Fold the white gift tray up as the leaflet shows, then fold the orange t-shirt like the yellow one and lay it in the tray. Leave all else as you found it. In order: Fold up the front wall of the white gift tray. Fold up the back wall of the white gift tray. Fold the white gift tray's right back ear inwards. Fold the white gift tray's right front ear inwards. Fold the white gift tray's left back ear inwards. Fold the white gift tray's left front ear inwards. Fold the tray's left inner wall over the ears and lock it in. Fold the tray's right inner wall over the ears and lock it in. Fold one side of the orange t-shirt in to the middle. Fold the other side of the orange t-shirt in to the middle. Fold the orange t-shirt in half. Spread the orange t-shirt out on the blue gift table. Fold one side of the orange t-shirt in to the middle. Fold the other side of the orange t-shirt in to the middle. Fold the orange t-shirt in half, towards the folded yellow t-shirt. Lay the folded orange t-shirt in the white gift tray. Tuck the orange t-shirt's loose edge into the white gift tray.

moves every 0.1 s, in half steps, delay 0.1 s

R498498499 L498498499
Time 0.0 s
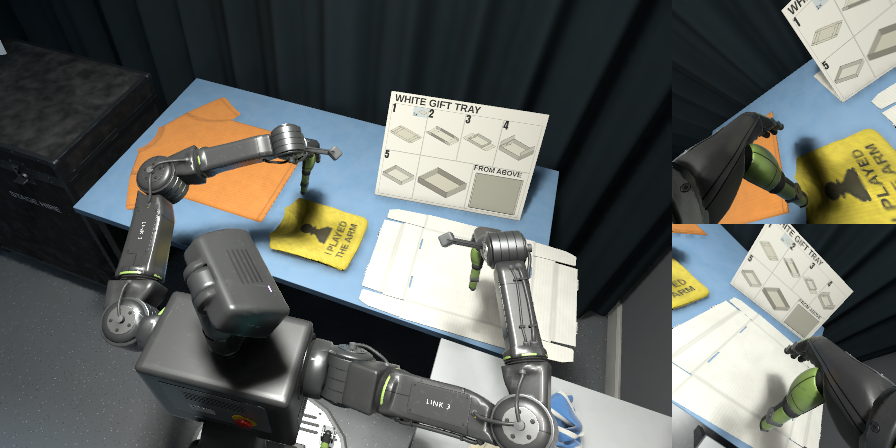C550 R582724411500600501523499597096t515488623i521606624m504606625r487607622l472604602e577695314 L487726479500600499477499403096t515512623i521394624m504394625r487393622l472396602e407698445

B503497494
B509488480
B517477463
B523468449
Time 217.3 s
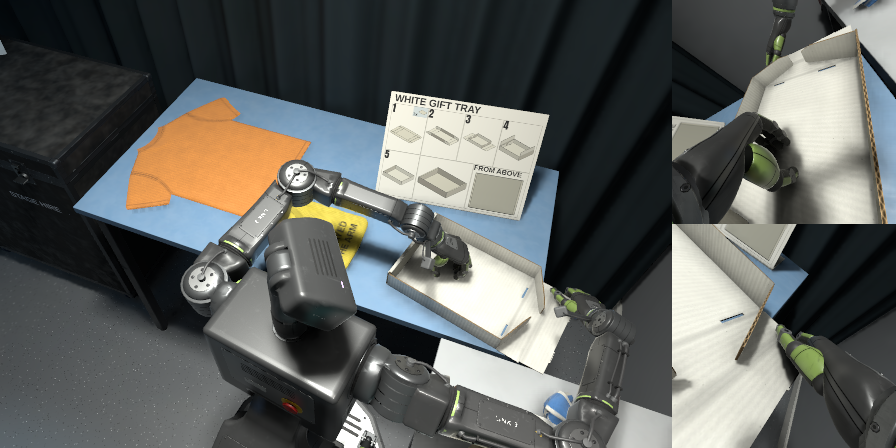C550 R651778406492599510530493595000t564596580i523581605m505585611r487579606l469569591e609730315 L577766430500600500400500501035t515479624i521430625m505428625r488428621l472426610e481711457

R497494501
R497490501
R499484502 Lt502498500
R499476502i500498499 Li499497501
R498470504i500498499 Lt502497500
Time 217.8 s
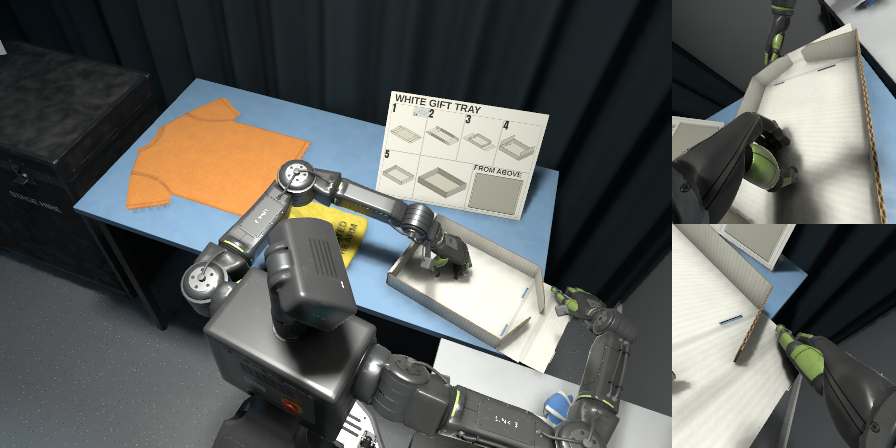C550 R651776406492599510530493595000t564596580i523581606m505585611r487579606l469569591e609730315 L577766430500600500400500501035t515478624i521429625m504428625r488428621l472426610e481711457

R498466504
R496464505
R493464506 Lt503497500
R493462506
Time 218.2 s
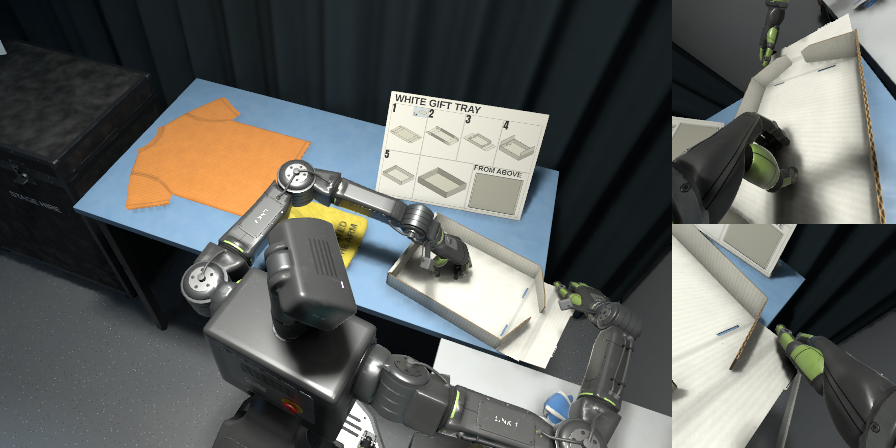C550 R651770406492599510530493595000t564596580i523580605m505585611r487579606l469569591e610729315 L577766430500600500400500502034t514478624i521430625m504428625r488428621l472426610e480711457

R492462507 Li500496500
R489460510i501500499
R483462512 Lt504495500
R482462514 Li499495501
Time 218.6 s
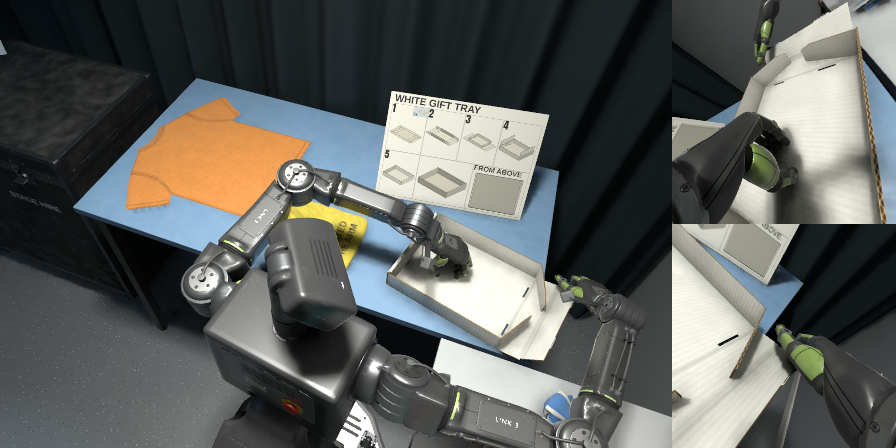C550 R650764407492599509530494595000t564596580i522579605m505585611r487579606l469569591e610729316 L577765430501600500400501502035t514479624i521430625m504428625r488428621l472426610e480711457

R480462515i502500498 Lm501500500
R477466516 Lt503495500i499495501
R477470516i502501499 Li500499501
R477474516
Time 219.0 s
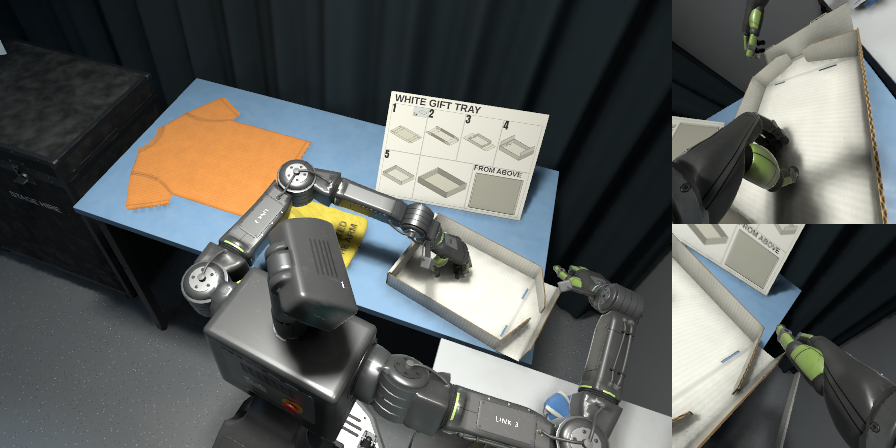C550 R646757409492599510530493595000t564596580i523579604m505585611r487579606l469569591e610728317 L577766430500600500400500502036t516478624i520426625m504428625r488428621l472426610e480711457

R476478518e505492509 Li501500500m499500500
R479482517i499501501 Li501501500
R480484515
R480488515i499500501 Li500502500
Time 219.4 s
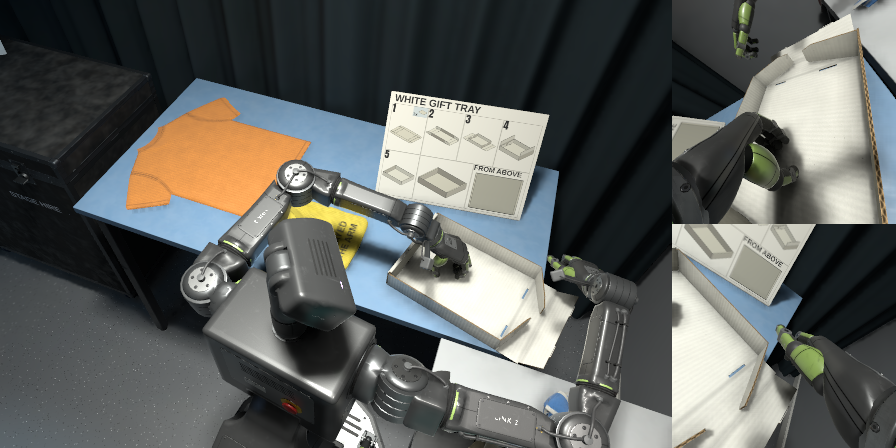C550 R642752413492599510530492595000t564596580i524580604m505585611r487579606l469569591e611727319 L577766431500600500400500501035t516478625i521426626m504428625r488428621l472426610e480711457

R479488517 Lt501496500i500502500
R479490517 Li500503500
R480494515
R481496513 Li500503500
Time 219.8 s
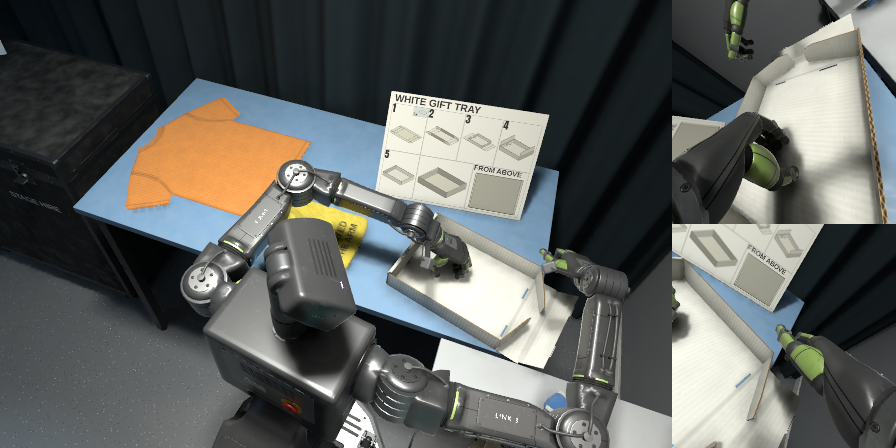C550 R637750416492599510529493595000t564596580i523581605m505585611r487579606l469569591e611727321 L577766431500600500400500501036t516478625i521427626m504428625r488428621l472426610e480711457

R481496513 Li500504499
R482496514 Lt501495499
R485496513 Lt500495499
R489498510 Li501500500
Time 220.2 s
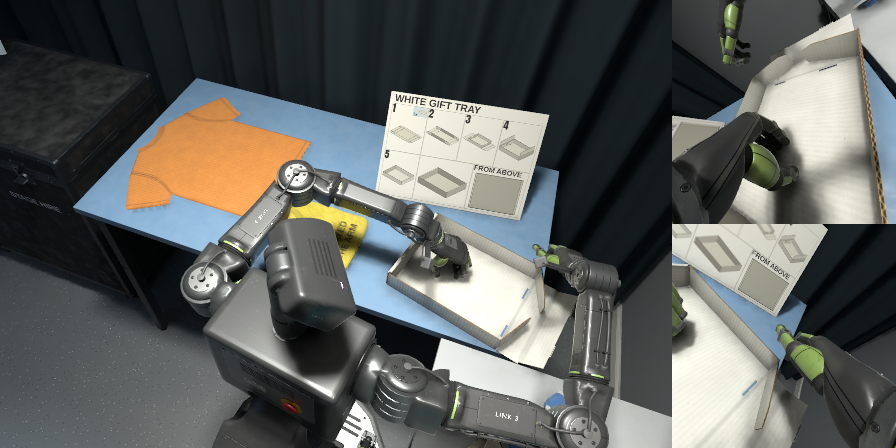C550 R633749419492599510530493595000t564596580i523581605m505585611r487579606l469569591e612728322 L577766430500600500400500501033t515478625i521430625m504428625r488428621l472426610e481711457

R493498506 Li500499501
R496498503
Li500498501
Li500497500
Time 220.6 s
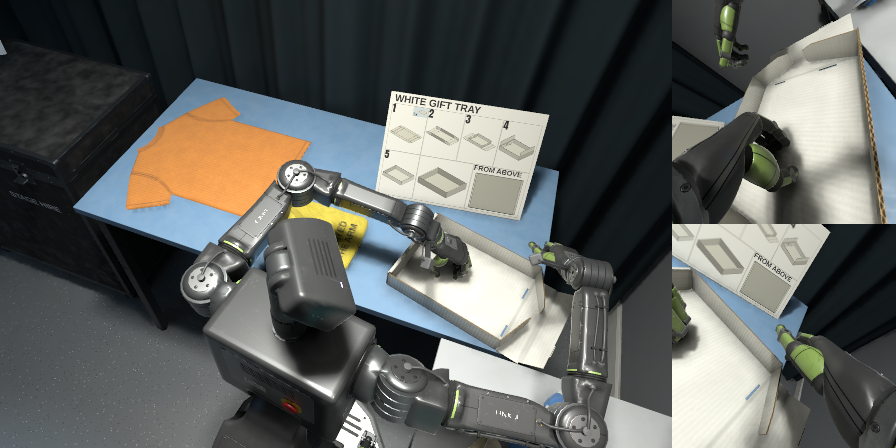C550 R632749420492599510530493595000t564596580i523581605m505585611r487579606l469569591e612728323 L577766430500600500400500501033t515478624i521431625m504428625r488428621l472426610e481711457

hold
Li500496500
hold
Lt501496500
R501502503 Li501497501
hold
Li501497501
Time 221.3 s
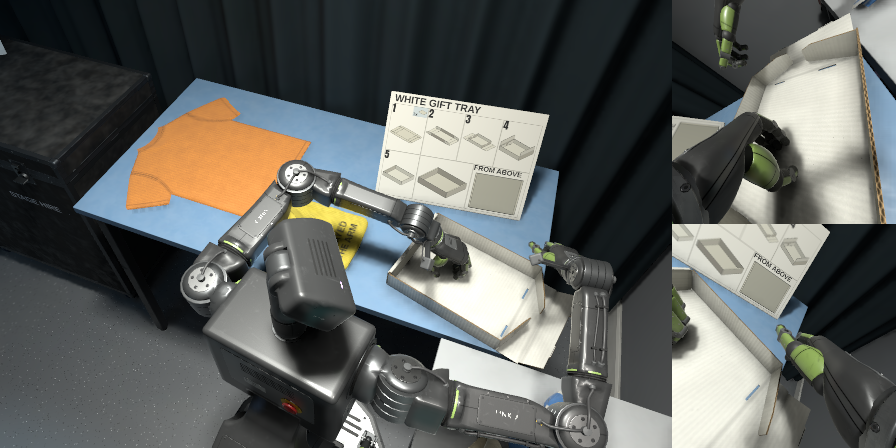C550 R632749420492599510530493595000t564596580i523581605m505585611r487579606l469569591e612728323 L577766430500600500400500501033t515477624i521429625m504428625r488428621l472426610e481711457

Li500496501
Lt500496500
R504498502497502501500
R512494499495504502500
R523492498491506505500
R539490496487508509500 Li501495501
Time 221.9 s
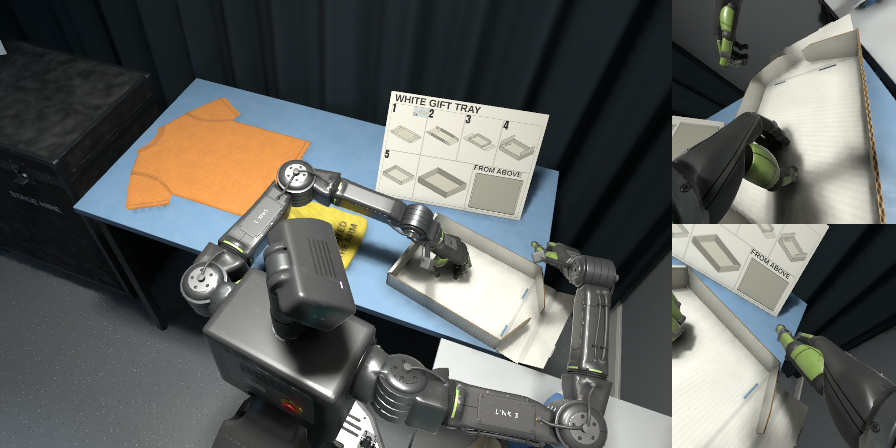C550 R633749420491599508532496595000t564596580i523581605m505585611r487579606l469569591e612728325 L577766430500600500400500501033t515477624i521429625m504428625r488428621l472426610e480711457

R550494492484510510500 Lt500497500
R554502488484510510500
R553514485483508512500 Lt500497500i500495501
R553530481485506513500
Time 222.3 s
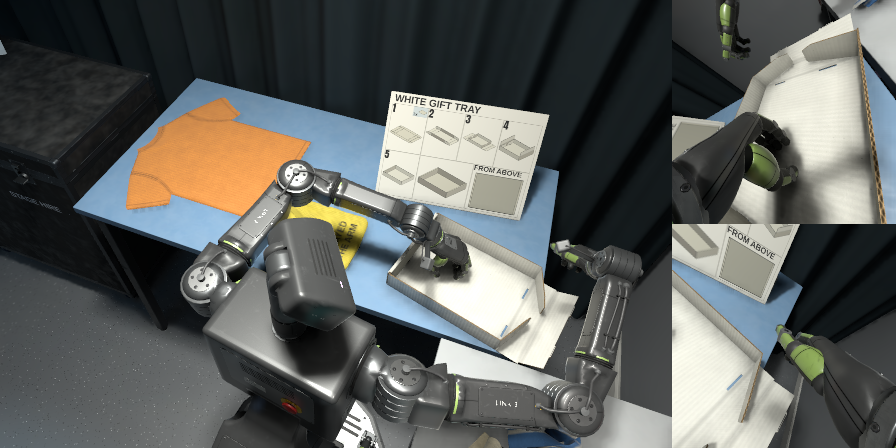C550 R644748417482598498538509592000t564596580i523581605m505585611r487579606l469569591e613728333 L577766430500600500400500501033t515477624i521429625m504428625r488428621l472426610e480711457

R546540482489504510500
R532546484489504508500
R517548488491502505500
R508550493492500503500
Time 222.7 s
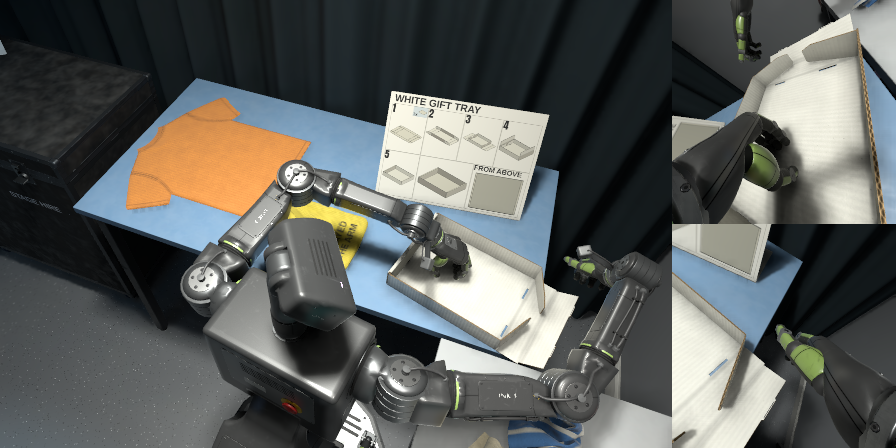C550 R652758413474596490540520590000t564596580i523581605m505585611r487579606l469569591e613729339 L577766430500600500400500501034t515478624i521429626m504428625r488428621l472426610e480711457

R503548495492498503500 Li500494500
R500546496494498504500
R498538495495500502500
R496522494497500501500
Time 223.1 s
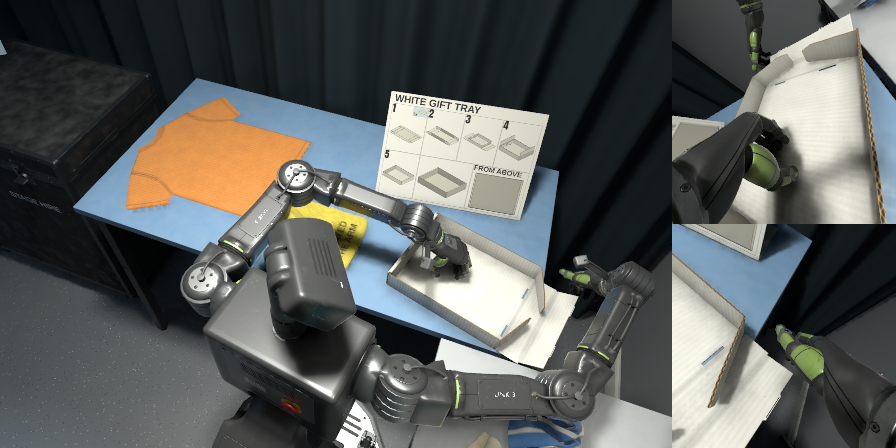C550 R653768411472595484538526589000t564596580i523581605m505585611r487579606l469569591e613732340 L577766430500600500400500501035t515478624i521426625m504428625r488428621l472426610e480711457

R493510488 Lt501497500i500499501
R488502483
R485500480 Li500500501
R482500478
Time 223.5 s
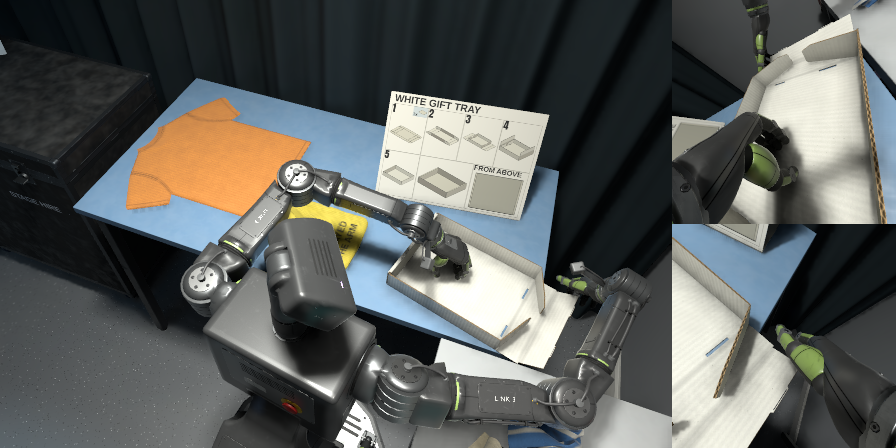C550 R651771408472594484538527589000t564596580i523581605m505585611r487579606l469569591e613733337 L577766430500600500400500501036t515478625i521426626m504428625r488428621l472426610e481711457

R481500480 Li500501500
R485500484
R492498489
Li500501500
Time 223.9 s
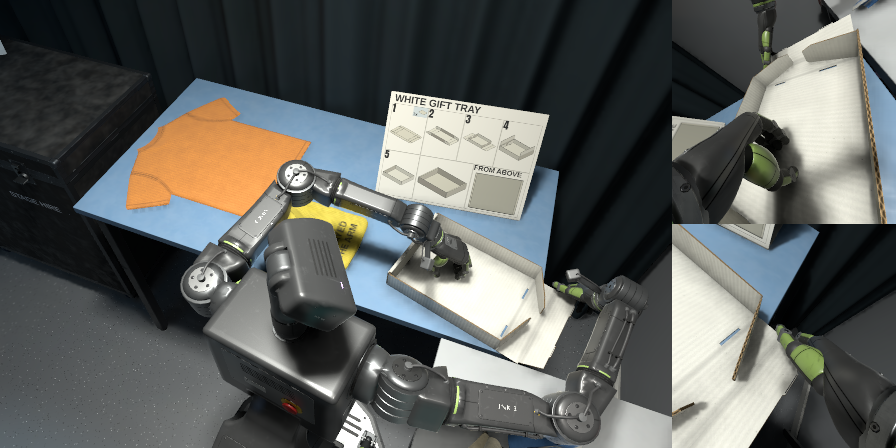C550 R648771404472595484538527589000t564596580i523581605m505585611r487579606l469569591e612733330 L577766430500600500400500501036t515478625i521427626m504428625r488428621l472426610e480711457

Li500502499
hold
hold
R499496502 Li500501500
R500490500
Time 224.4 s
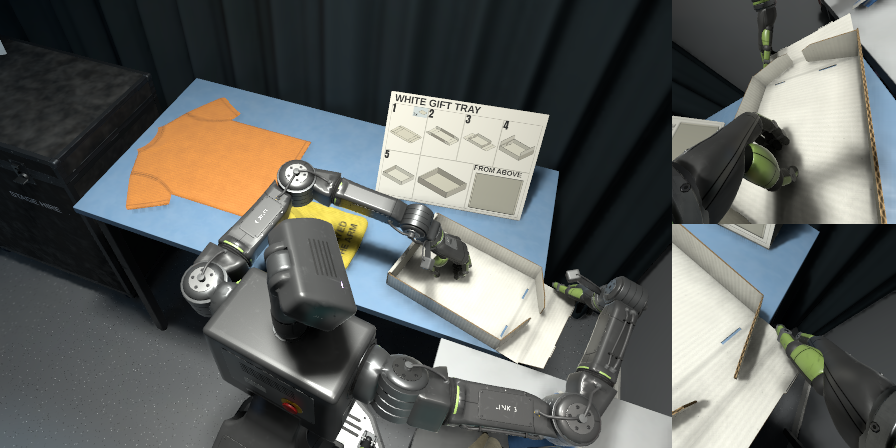C550 R648771404472594484538527589000t564596580i523581605m505585611r487579606l469569591e612732329 L577766430500600500400500501034t515478624i521429625m504428625r488428621l472426610e481711457

R498482499e500488496
R498474499i499499500
R497470501
R496470505 Lt500497499
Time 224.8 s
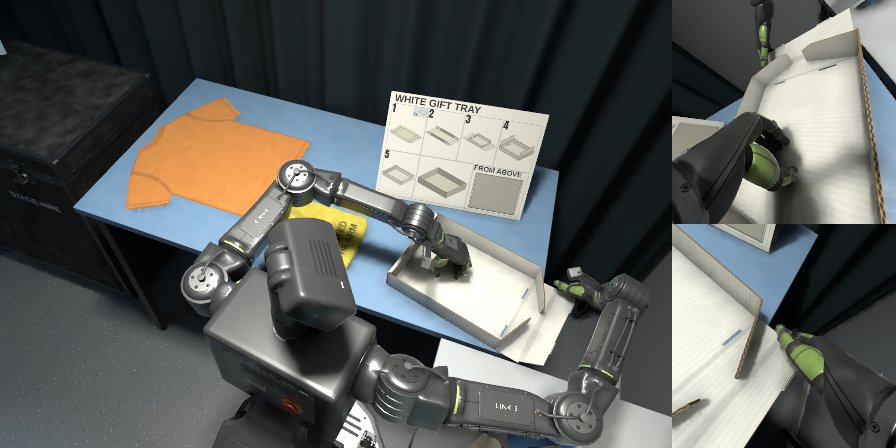C550 R648767403471594483538527589000t564596580i523581605m505585611r487579606l469569591e613731329 L577766430500600500400500501034t515478625i521429625m504428625r488428621l472426610e481711456

R493470506
R490470507i501499500
R488470507 Li500499501
R487472509 Li500500501
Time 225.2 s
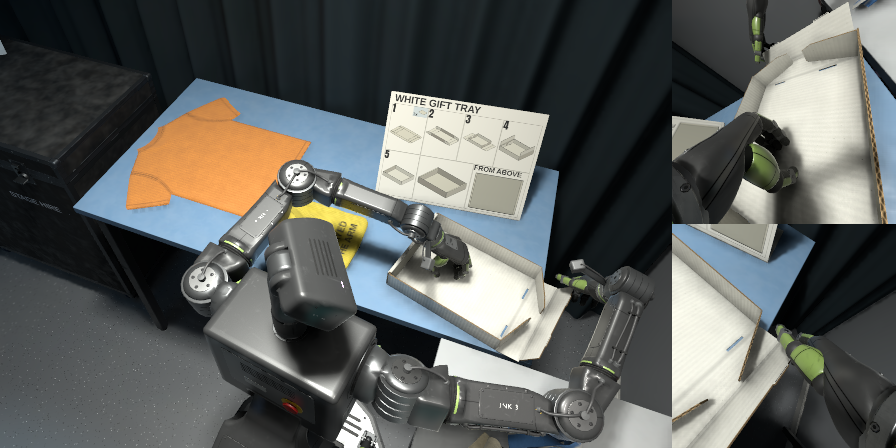C550 R647762404471594483538527588000t564596580i522581605m505585611r487579606l469569591e613729331 L577766430500600500400500501035t515479624i521429625m504429625r488428621l472426610e481711457

R486474511 Lt501492499i500502500m500501500
R485476513i501499500 Lt501488498i500504499m500503499
R486480511 Lt501489498
R490488507i502499500 Lt501490499i500503500m500501500
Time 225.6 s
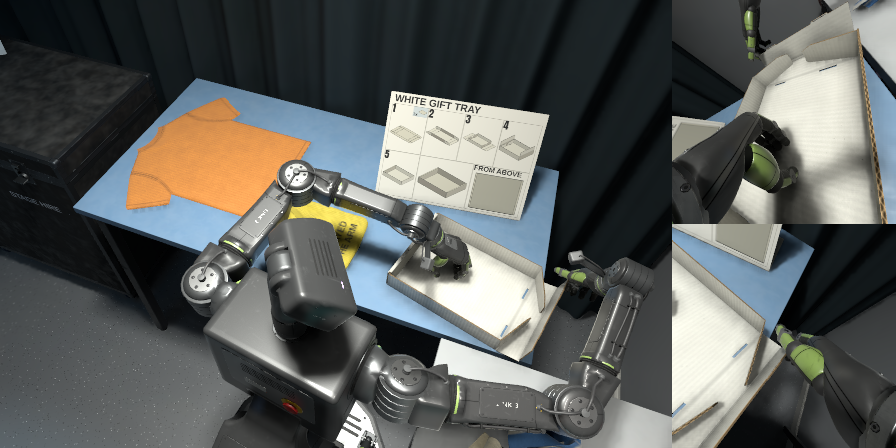C550 R644756406471594483538527588000t564596580i522580605m505585611r487579606l469569591e613728332 L577766430501600500400501501034t515479624i521430625m504430625r488428621l472426610e480711457

R494494504 Lt501492499i500501500
Lt501493499
Ri501500499 Lt500495500i500499500
Lt500496500m500499500
